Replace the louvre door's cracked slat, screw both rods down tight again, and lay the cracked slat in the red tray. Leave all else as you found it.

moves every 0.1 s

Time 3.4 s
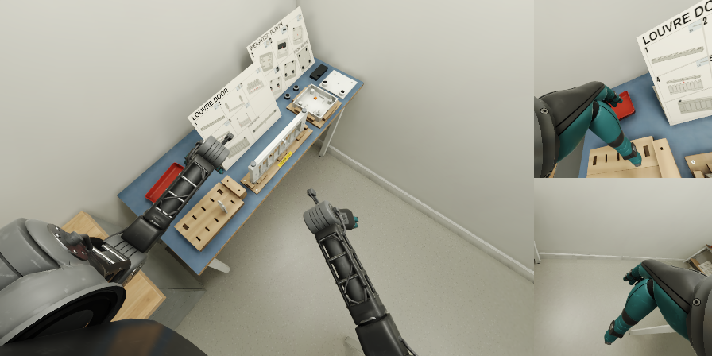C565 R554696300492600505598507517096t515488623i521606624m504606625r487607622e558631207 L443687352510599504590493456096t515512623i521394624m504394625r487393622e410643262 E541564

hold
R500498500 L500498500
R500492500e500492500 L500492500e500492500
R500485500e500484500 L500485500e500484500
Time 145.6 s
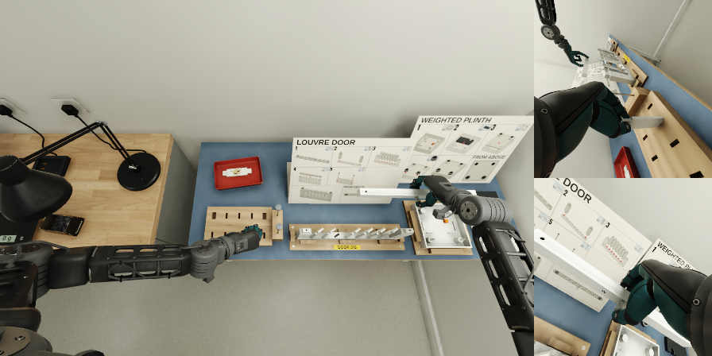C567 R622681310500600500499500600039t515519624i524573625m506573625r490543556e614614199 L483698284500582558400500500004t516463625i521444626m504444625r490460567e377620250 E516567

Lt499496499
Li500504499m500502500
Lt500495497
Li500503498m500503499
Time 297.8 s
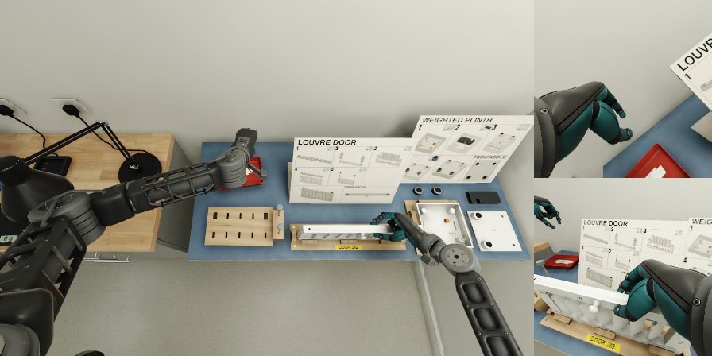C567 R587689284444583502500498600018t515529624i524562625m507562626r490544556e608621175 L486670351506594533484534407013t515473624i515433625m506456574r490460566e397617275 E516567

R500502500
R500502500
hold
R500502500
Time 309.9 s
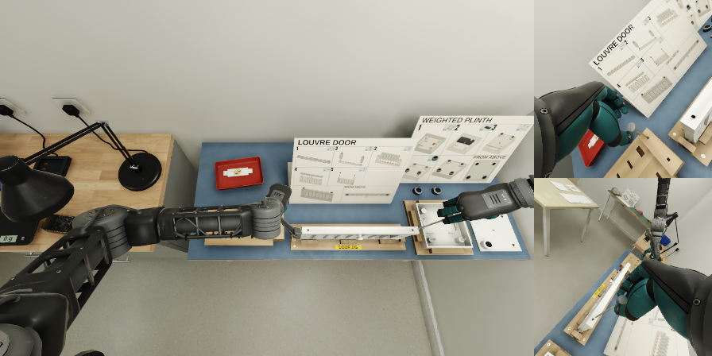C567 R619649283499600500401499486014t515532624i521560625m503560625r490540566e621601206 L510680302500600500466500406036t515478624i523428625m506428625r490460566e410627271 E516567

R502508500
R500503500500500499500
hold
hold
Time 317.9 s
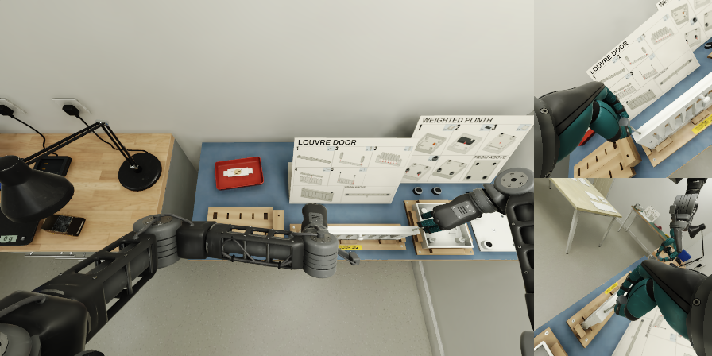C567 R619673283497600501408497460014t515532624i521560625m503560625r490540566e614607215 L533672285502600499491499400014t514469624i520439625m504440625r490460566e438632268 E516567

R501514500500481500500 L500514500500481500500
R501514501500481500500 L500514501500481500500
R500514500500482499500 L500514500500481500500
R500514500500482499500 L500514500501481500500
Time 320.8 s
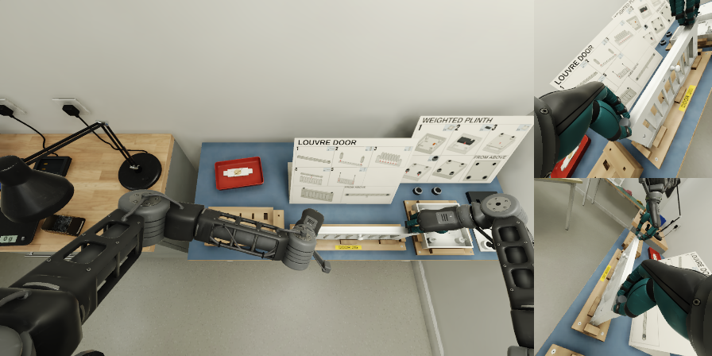C567 R619688283500600500400500510015t516531625i521561626m504560626r490540566e613614207 L533688285500600500446500416014t514470625i522440626m505440627r490460566e430623279 E516567

R500501499500527500500t501505494i501494498 L499501501500527500500t499496498i498500498m499501498e487483515
R500500499501527500500t501507495i501493498m500497497 L499500502500526500500t499496498i499502498m499502499
R500500500501527500500t501509497i500493498m501495498 L499500502500526500500t500494498i499504499m499503500
R500500500501527500500t500509500i499494499m502492498 L500500501500527500500t500493498i500507499m499505500
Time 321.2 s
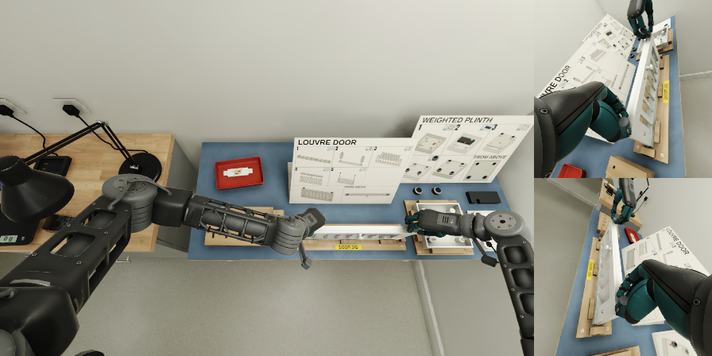C567 R618689283500600500412501547013t516532621i522559625m503562625r490540566e614615195 L533688285500600500418500443015t514469624i520438625m503439625r490460566e425616285 E516567

R500500500501527500500 L500499501500527500500t500491498i500510499m500506500e498475518
R501500500500527500500i498501501m501496501 L500500501499527500500t500490498i500512498m501506500
R501501500500527501500i497502500m500494500 L500500501499527500500
R501501500501527500500i497501499m499491498 L500500500499527500500
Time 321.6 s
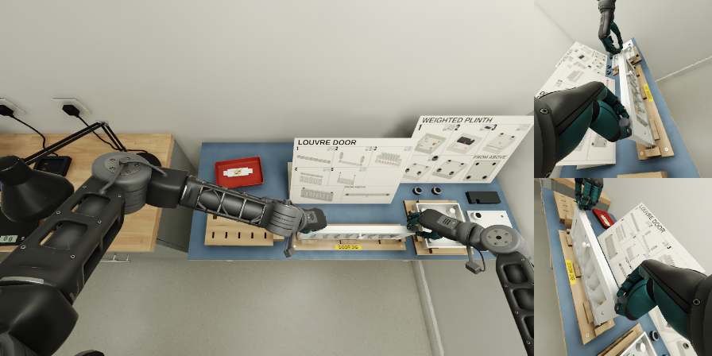C567 R618689283500600500437500578014t516534623i521561626m504563627r490540566e615613185 L533688285500600500402500480014t515470625i521440627m503442627r490460566e426605293 E516567

R500502499501527500500m500488496e504491481 L500501499499527500500e520463519
R501502499500525500500i499495497m501486493 L499501500500525500500t499496499i500500499m501498498
R501502500500523500500i501493497m501486492 L499501502500522500500t499494498i500496499m501495498e522470511
R501502500500522500500 L500501502500521500500t500491498i500493500m502492499e515484505
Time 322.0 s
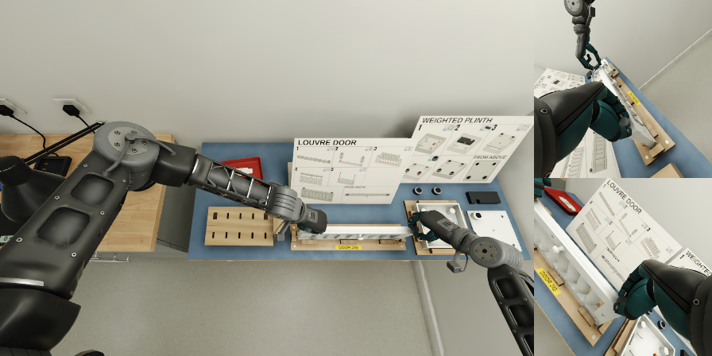C567 R618689283500600500469500595013t519533624i519562625m503560626r490540566e617610178 L533688284499600500401500516016t515469625i521438626m504439626r490460566e434591299 E516567

R501501499500521500500 L501500502500521500500t500490498i500497499m502496498e504504498
R501501499500521500500 L502499501500521500500t499491498i499504498m500501499e497519493
R500501499500523500500 L503499500500523499500i499507498m499504500
R500501500500525500500 L503499500500525499500t498494498m499505501
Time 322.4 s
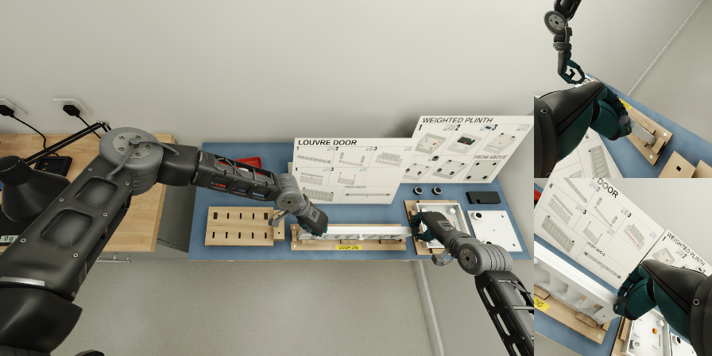C567 R618689284500600499501501600012t518532624i520560624m502559625r490540566e615612175 L532688285499600500411499546015t516466624i521434626m505437625r490460566e435596297 E516567

R500501500500526500500 L503499500500527499500t497496498i500506498m499507501
R501501500500527500500 L502499500499527500500t497497498m499509500
R501501499500527500500 L502499500499527500500t496497498m499510499
R500501499500527499500 L501499500500527500500m500509497e523503495
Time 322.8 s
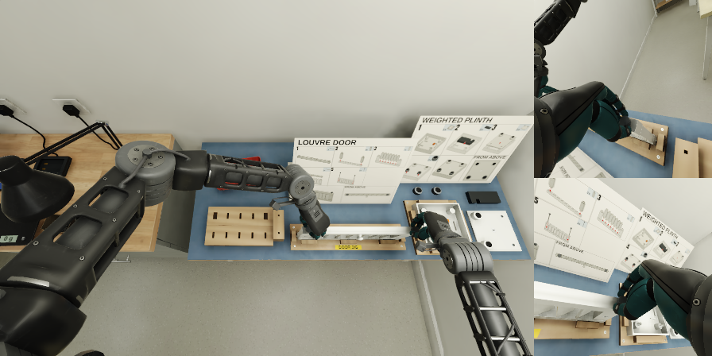C567 R618689284499600500539501592012t519532624i520560624m502559625r490540566e605623173 L533688285500600500436500577014t514468624i521435625m503442627r490460566e441601294 E516567

R500501500500527499500 L501500500500527500500
R500501500500527500500 L500500501500527500500
R500501500500526500500 L499500500500526500500
R500501500500526499500 L499500500500526500500
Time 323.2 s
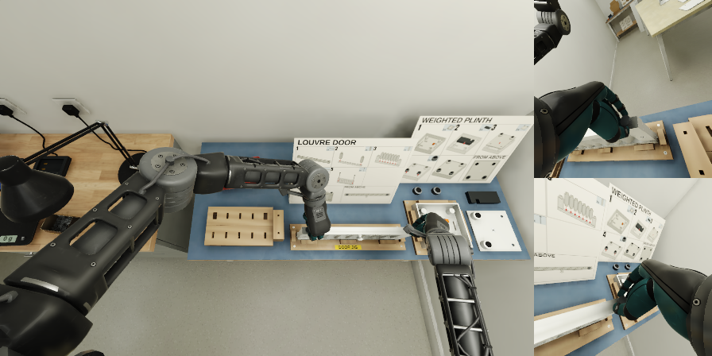C567 R618689284499600500572500569012t519532624i520560624m502559625r490540566e592633176 L533688285501600500471501596012t512467623i521435625m503445625r490460566e451602291 E516567

R500502501499527499500 L498500501500527501500t501500502m502491500
R500501501499527500500 L498500501501527501500t502500502m503490499
R499501500500526500500 L498500500501526500500t503500503m504490499e524506487
R499501500500526500500 L499500500500526500500t504499501m504493499e522509483
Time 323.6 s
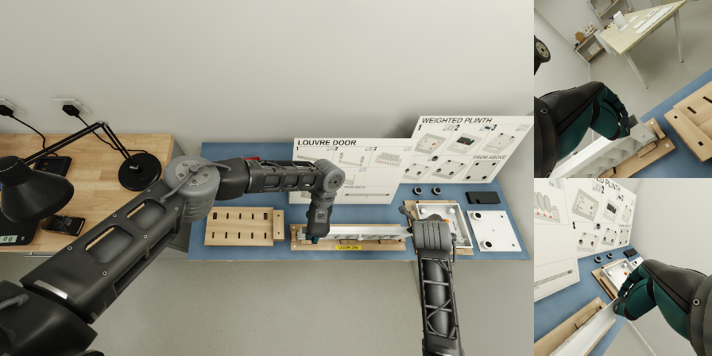C567 R619689285500600500592500540012t519532624i520560624m502559625r490540566e582640185 L533688285500600500506500600017t512468625i521435625m505437625r490460566e462603286 E516567

R499501500499526500500 L500501500500526501500t505497499m500501500e523508481
R499501500499526500500 L500500500501527501500t504496497m497505501
R499501500499526500500 L499500499501527500500
R499501500500526500500 L499500500501526500500e518502486
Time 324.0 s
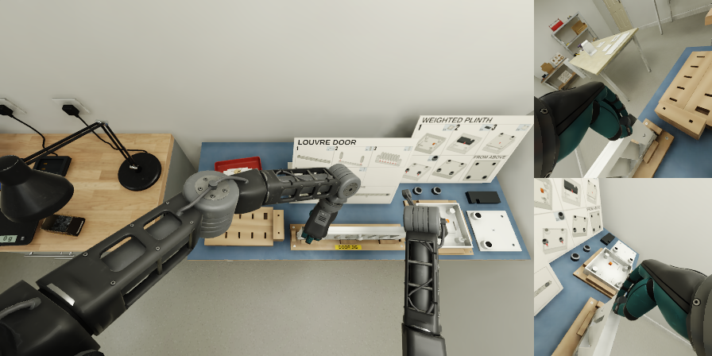C567 R619688285500600500600500497012t518532624i520560624m502559625r490540566e574642196 L533688285500600500548500588017t517468625i521436625m504438625r490460566e472604280 E516567

R499501501500526500500 L500500501500526500500
R499501500499526500500e497496527 L500501499500526500500t499500500m500503499
R499501500499526500500e504494525 L500500500501526500500t498499500m500505499
R499501499499525500500 L500500500500525500500t497499501m500506499e508502492
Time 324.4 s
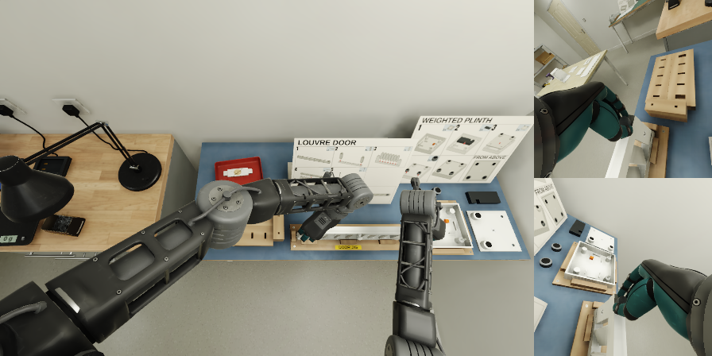C567 R620689285500600500591500459012t519532624i520560624m502559625r490540566e572641207 L533688285500600500578500563016t517469624i521436625m504439625r490460566e478604275 E516567

R499501499500516500500 L500500500500517501500t496498501m500507499
Lt496497500
Lt497495499m501506498
hold
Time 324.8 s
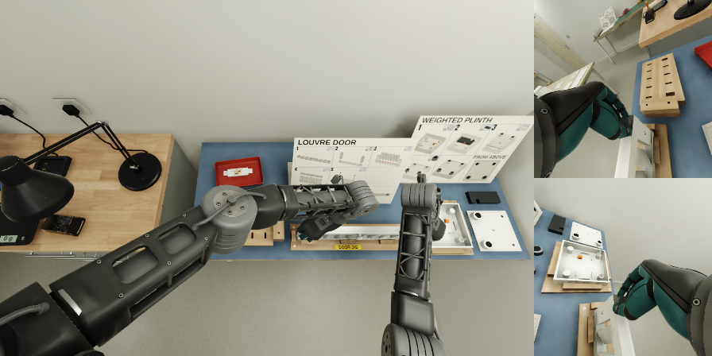C567 R620689285501600501584500446012t519532624i520560624m502559625r490540566e571640211 L533688285499600500587501550015t514469626i521436625m504441626r490460566e479605273 E516567

Rt498507498i501500501m501501500 Lt499498499i500503499m500499499
R499501500499500501500t499503499i500500501m501500500 Lt500499500i500501500
R499500500499498501500t500499500i500501500m500501500 L500500501500498499500t500501500i500499500m499500500
R500491498500478500500t500496500i499502499m499501499 L500491500500479499500t500503500i500497500m499498500
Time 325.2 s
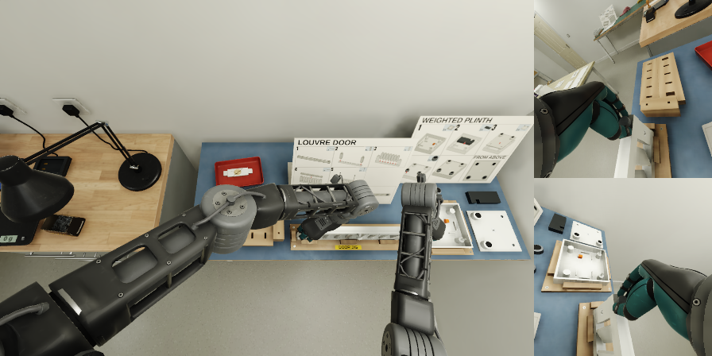C567 R619688285500600500586500449015t519531624i521562625m503561625r490540566e571640212 L533688285500600500585500553017t514469626i521435625m503439626r490460566e479605273 E516567

R500482497501455500500t500494500i499504499m499503499e523504450 L500482499501455500500t500506500i500495500m499496500
R500485498500444500500t497492500i501508500m501509500e532498440 L500485499500444500500t501510499i501489500m501488499
R500493500500442500500t497495501i502506501m502508501e536490441 L500494500500442500500t501507499i502493500m502490499e454511521
R499499500501441500500t497497501i503504501m503506501e539482445 L499499500499441500500t501503499i502499501m503494500e448513519
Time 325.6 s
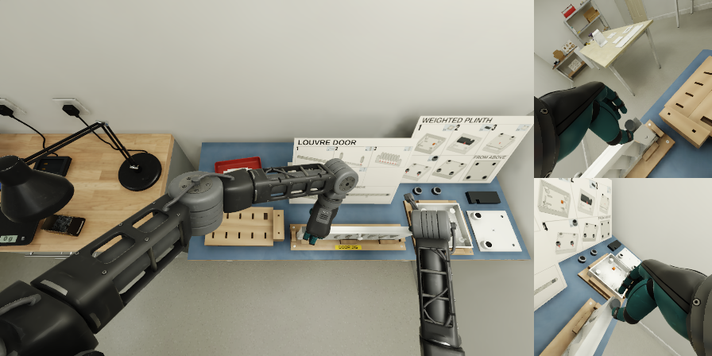C567 R619684284500600499596500527031t517523624i522569625m504569625r490540566e583639189 L533683285500600501520499598036t515478625i523426625m504429625r490460566e464608282 E516567

R500499500501441500500 L500500500499441500500i501504500m502500500
R501499500501441500500t499500500i501501500m502501500 L500500499499441499500t500499500i501503500
R500498501501442500500t499500500 L500500500500442499500m501501500e440516502
R499498501501448501500 L500500500499448499500t500499500
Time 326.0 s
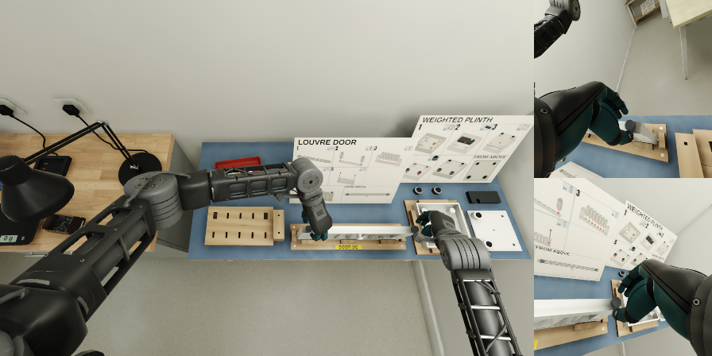C567 R618684284501600499543501590032t516523625i523570625m506570625r490540566e602625173 L533683285499600501439498579033t515477625i524430625m506430625r490460566e440615285 E516567

R500498501501454501500 L500500500499454499500
R501498501501458501500 L500500499500458499500
R501498501501462500500 L500499499500462499500
R502498501501465500500 L500499499500465499500
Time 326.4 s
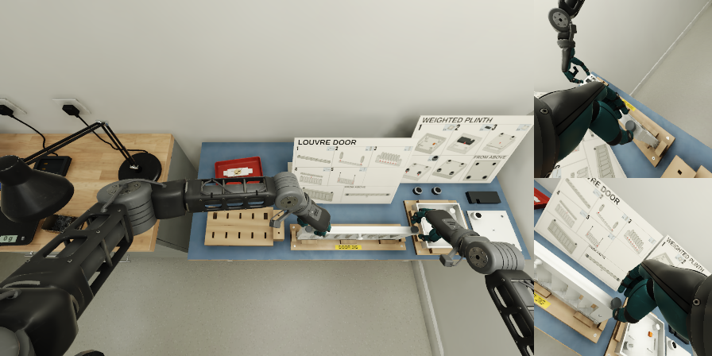C567 R618684283501600499491501600032t515523625i523570625m506570625r490540566e618608175 L533683285499600500407499537032t515477625i524430625m506430625r490460566e424618283 E516567

R502498501501466501500 L500500499500466499500
R501499501500463501500 L500501499500464500500
R500499501500459500500 L500500500500460500500
R499499501500456500500 L500500500500457500500
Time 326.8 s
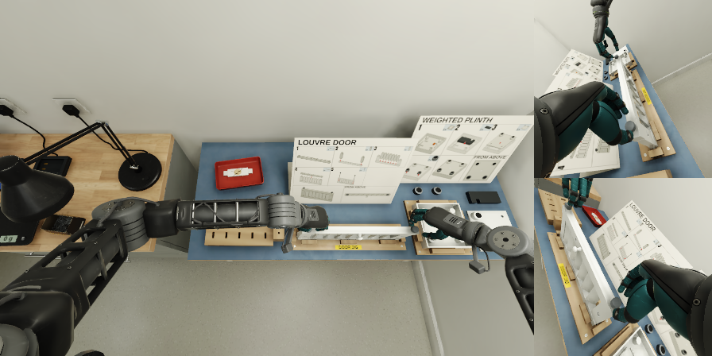C567 R619684284500600500434500575032t515523625i523570625m506570625r490540566e619608183 L533682285500600500403500475032t515477625i524430625m506430625r490460566e419626275 E516567

R500500501500451500500 L500501499500452500500
R500500501500446500500 L501501500501446500500
R499499501500443500500 L501500500501442501500e532527455
R500499500499442499500 L500500500501442501500
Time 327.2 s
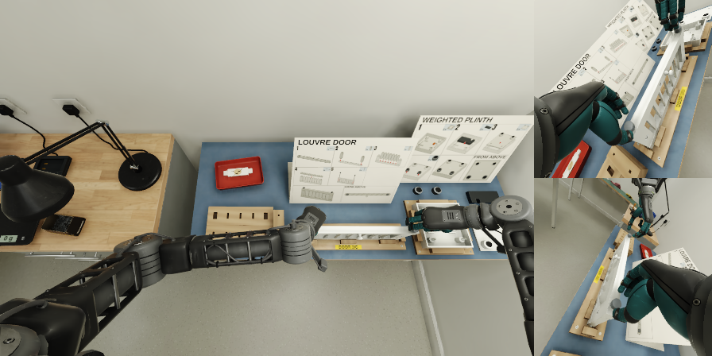C567 R619684284499600501400499505032t515523625i523570625m506570625r490540566e615612204 L533683285501600499450500413032t515477625i524430625m506430625r490460566e427638257 E516567

R501500501499443498500e489489555 L500500500501443501500
R501500501499446498500 L500501499500445501500e550507469
R502501500499453498500 L501502498500453501500e544497489
R501504500499461499500 L500504499500462502500e535491506
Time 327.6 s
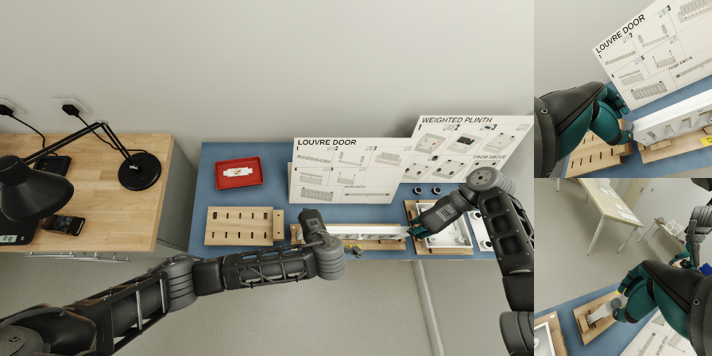C567 R619683284499600501419500441032t515523625i523570625m506570625r490540566e610608223 L533683285501600499516499401032t515477625i524430625m506430625r490460566e445641245 E516567

R500507500499470499500 L499507500500471502500e527489512
R500509500500478499500 L500508499500478501500e519490511
R500510500500488499500 L500509499500488500500e511493509
R500510500 L500509500500496500500e504497507
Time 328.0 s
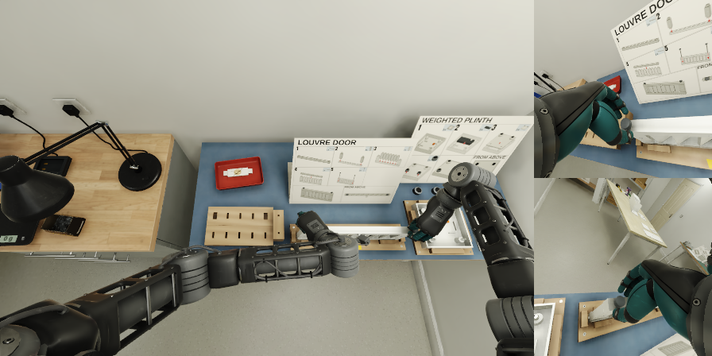C567 R619688284500600500443500418032t515523625i523570625m506570625r490540566e607607229 L533687285501600500548500412032t515477625i524430625m506430625r490460566e454638249 E516567

R500506500 L500506500
L500502500
hold
hold
Rt500506500i501495500m500495500 Lt500495500i500505500m500505500
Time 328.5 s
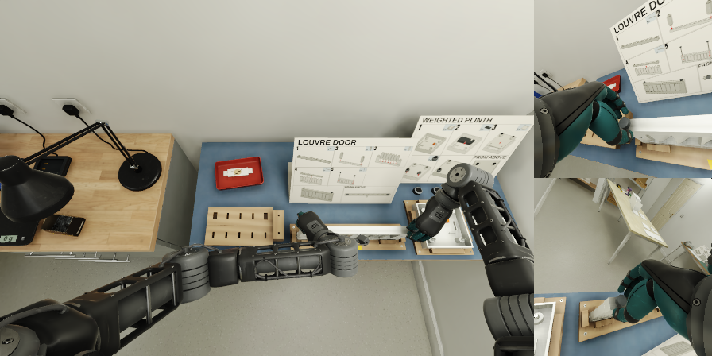C567 R619689284500600500443500418032t515523625i523570625m506570625r490540566e606608230 L533688285500600500548500412032t515477625i524430625m506430625r490460566e454637250 E516567

R500500500500501500500i501490500 L500500500500501500500i500510500e499497507
R500500500500502500500t500506500i500493500m500495500 L500500500500502500500t500495500m500505500e498496510
R500500501500502500500t500505500i500495500m500495500 L500500501500502500500t500495500i500505500m500505500e498497509
R500501500500503500500t500505500i499500500m500495500 L500501500500504500500t500495500i500502500m500505500e497500503
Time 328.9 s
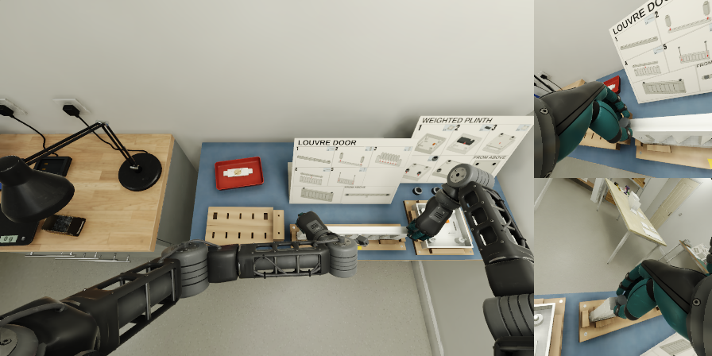C567 R620689284500600500441500419019t515530625i524562625m506564626r490540566e606608230 L533688285500600500546500411019t515471625i524438625m506436625r490460566e453636253 E516567

R500500500500506500500t500509497i499495499m500496498r500500499 L500500500500507500500e494502500
R500500499500515500500t501517494i498491497m500493496r500500497 L499500499500514500500t501489496i499505498m500505497r500500498
R500500499500523500500t502516494 L499500499500522500500t502479492i498510496m499509495r500500497
R500500499500526500500t502517494i499490497m500492497r500500497 L499500500500526500500t501479492i498510496m499509495
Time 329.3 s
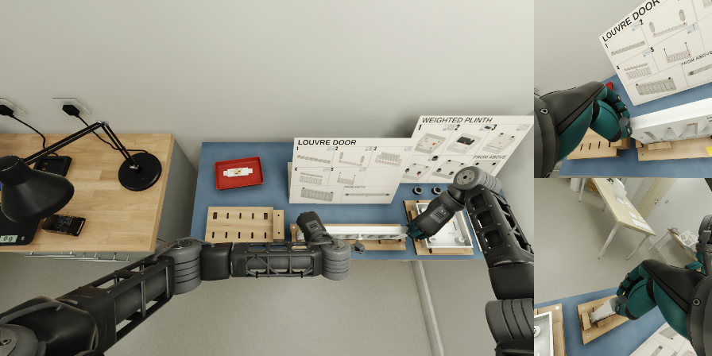C567 R620689284500600500426500433014t514532624i523561625m506562625r490540564e607608227 L533688285500600500527500404014t517468624i524440625m506439625r490460565e448637255 E516567

R500500500500527501500t503518494i499490497m499491497r500500497 L499500501500527500500t500479492i498511496m500509496r500500497
R500500500500527501500t503521492i498488496m499490496 L499500501500527500500t500476490i498513495m500510495r500500497
R500500500500527500500t504523491i498488496m499489495r500500497 L499499501500527500500t501474489i498514495m500511495e476493519
R500500499501526500500r500501497 L500499501500527500500r500500497
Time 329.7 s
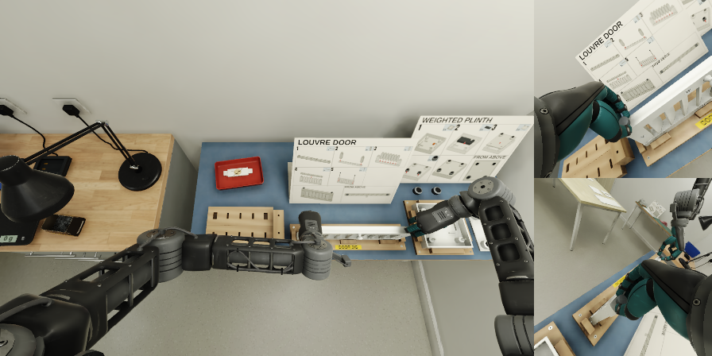C567 R620689284500600499407500462013t514533624i524560625m506562625r490540561e610610220 L533688285500600500492500400013t517467624i524440625m506439624r490460561e437635262 E516567

R500500500501526500500t504522492m500490496 L500499502500527500500t500476490i497513495
R500500499500527500500t503521492i498489496m500491496r500501498 L500499502499527500500t500477491i497512496m500510496r500499497
R500500500500527500500t503519494i498490497m500492497r500501498 L500499502499527500500t499479492i497511496m500509496r500499497
R500500500501527500500t503517494i498491497 L500499502500527499500t499480492e482486519
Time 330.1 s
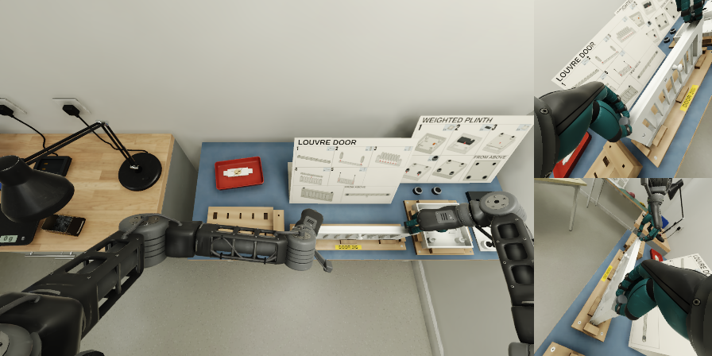C567 R619689284500600499400500506013t514533624i524560625m506562625r490542557e613612209 L532688285499600500449500414013t517467624i524440625m506439625r490459558e428631269 E516567

R500500499501527500500t504516495i498492497m500493497r500501499e509499470 L500499501500527499500t498482493i498510496m499508496r500499498
R500500499500527500500t503514495m500493497r500501499 L500499501500527500500t498483494i499510497m500507497
R500500499500526500500t503513496i498493498m500494498 L501499502500527500500r500498499
R500500500501526500500 L501499503500527500500t499481493m500508497
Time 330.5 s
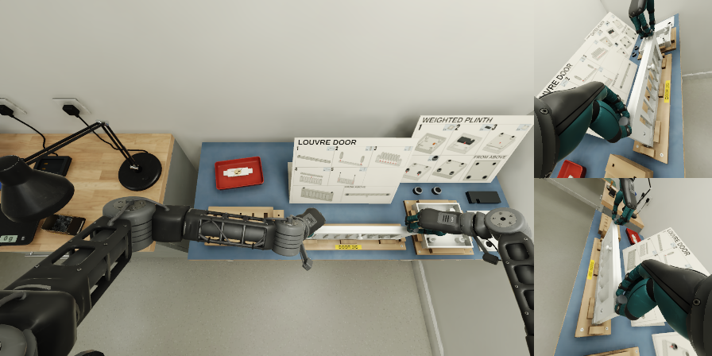C567 R619689283500600499411501545014t515532624i524560625m506562625r490543556e616612197 L533688285500600500419500441013t516468624i524440625m506439624r490458556e423625276 E516567

R500500500501527500500t503515495i498491497m500493497 L501499502500527500500
R500500500501527500500 L501499501499527500500e499476522
R500500500501526500500 L501499501499527499500t499482494i498508497m500507497
R500500500500526500500 L501499502500527499500
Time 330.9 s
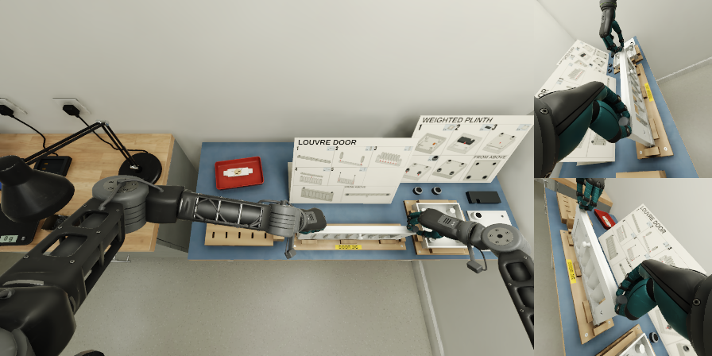C567 R619689284500600500435500576014t515532624i524560625m506562625r490543556e618610186 L533688285500600500403500477013t515468624i524440625m506439625r490457555e422616285 E516567

R500501500500527500500 L501499501500527500500
R501501500501527500500t503516495 L502499502500527500500
R501500499501527500500 L502499502499527500500
R500500499500527500500t503517495i498490497 L501499502499526500500
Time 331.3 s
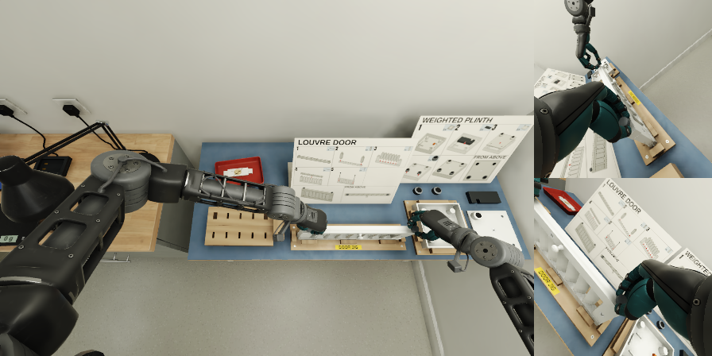C567 R619689284500600500470500595014t515532624i524560625m506562625r490543556e619607179 L533688285500600500401500517014t515468624i523440625m506439625r490456555e427604293 E516567

R500500500500526500500 L501499502500526500500
R499501500500526501500m499492497 L502499502500527500500
R499501500500527501500t503515495 L502499501500527500500
R500501500500528500500t503514495i498490496m500493497 L502499501500527500500
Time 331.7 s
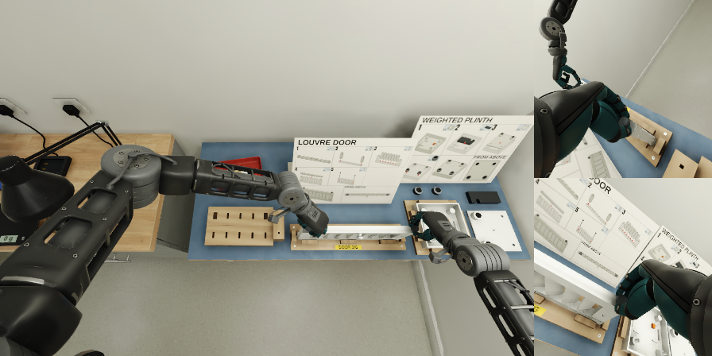C567 R618689284500600500509500600014t515533624i524560626m506562625r490543556e617609175 L533688285500600500415500553014t515468624i523440625m506439625r490456555e433603293 E516567

R500501500500528500500t503513496i498491497e480525494 L502499500500527500500e521503497
R500501499500527500500m500494498 L502499500500528500500
R500500499500527500500t503514496 L503499500500528500500
R500501500499528500500t503515496 L502499500499527500500
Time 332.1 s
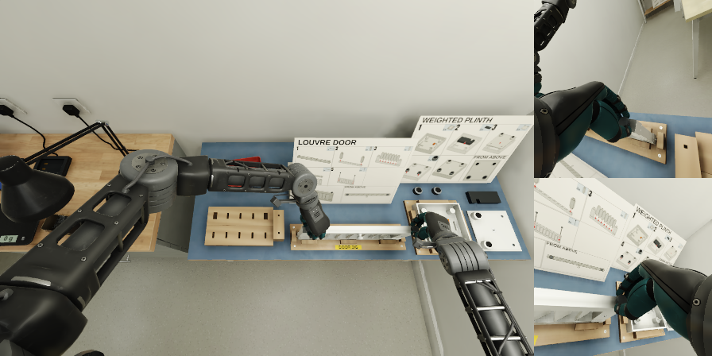C567 R618689284500600501547500588014t516532624i524561626m506562625r490543556e608620173 L533688285500600500444500583014t515468624i524440625m506439625r490456555e442605292 E516567

R501501500499527500500 L503499500500527500500
R501501500500527500500t502514496 L503499501500527500500
R500501500500527500500 L503499500500527500500e530495493
R500501500499527500500t501512496i499492497m500496498 L503499500500527500500
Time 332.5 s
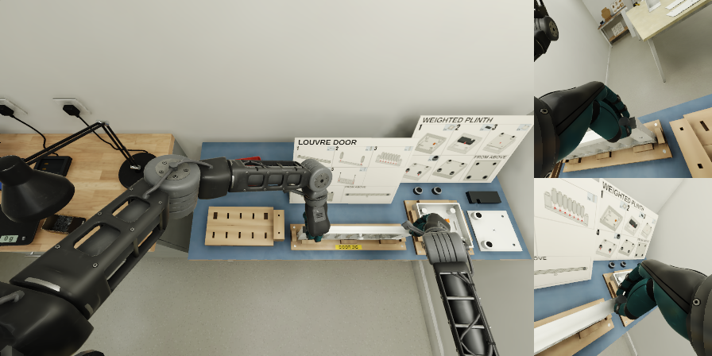C567 R618689284500600501578499562014t516532624i524560626m506561625r490543556e597631177 L533688285500600500480500598014t515468624i524440625m506439625r490456555e453605289 E516567

R500501501499527500500t501511496 L503499500500527500500e528501487
R501501500499527500500t501510497 L502499499500527500500e526506484
R501501500499527500500t502512496 L502499499500527500500t500482493i498510496m499509496e526506483
R500500500500526500500t503518495i498491497m500494498 L502499499500528500500
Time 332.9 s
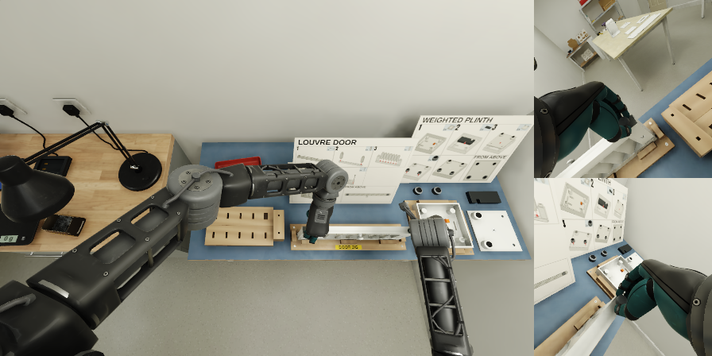C567 R619689284500600500596500526014t515531624i524560625m506561625r490543556e587637186 L533688285500600500519500598013t515467624i524440625m506438625r490456555e464606283 E516567

R500500500500526500500t503520493i498490496m500493497 L502499499500528500500
R500500500499527500500t503520493m500492497e486505527 L502499499501527500500t500479492i499511496e523498485
R501500501499527500500 L502499499501527500500t500477491i498513495m500511495
R501500501500526500500t503518494m499493497 L502499498500527500500t500476490
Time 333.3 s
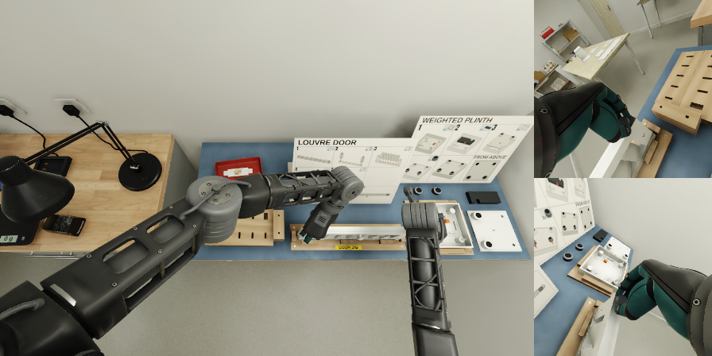C567 R619689284500600500599500486013t515532624i524560625m506561625r490543556e580640197 L533689285500600500557500583013t515467623i524440625m506438625r490456555e474606277 E516567

R501500500500526500500 L501499499500527500500i497514495m500512495
R500500500500526500500 L501499500500527500500t500476491i498513496e511501490
R500500500499525500500 L500499500501526501500
R500500500499516500500 L500499499501516501500t501477492
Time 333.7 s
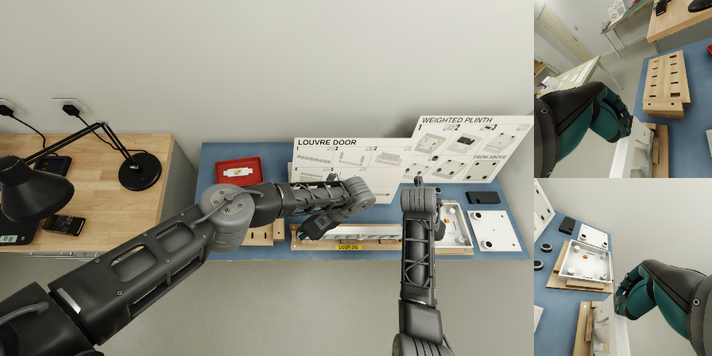C567 R619689284500600500587500450013t515532624i524560625m505561625r490543556e574640209 L533688285500600500584500555013t514468624i524441625m506439625r490456555e479605274 E516567

L500499500500506500500t501479492i498510496m500510496
Lt501482494i498509497m500509497
Lt501484494i498508497m500507497
Lt500486495i498507497
Lt500487496i499506498m499506497
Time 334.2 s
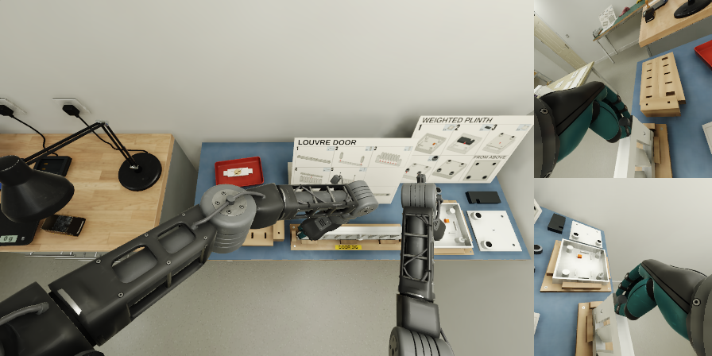C567 R619689285500600500584500446013t515532624i524560625m505561625r490543556e574640210 L533688285500600500587500550014t514468624i524441625m506438625r490456555e479605274 E516567

Rt501509498i499495499m500496499 Lt500493498i500503499m500503499
R500500500500501500500t499500500i500499500m500499500 L501500500500501500500t500499500i501500500m500500501
R500495499500488500500t500498500i500502500m500502500 L501494500500488500500t500502500i500498500m501498500
R501485499500464500500t500496500i500504500m500504500e520502461 L500484500500464500500t500504500i500496500m500496500
R501483499501448500500t500493500i500509500m500509500r500499502e531498445 L500483500500447500500t500508500i500491500m500492499r500501502
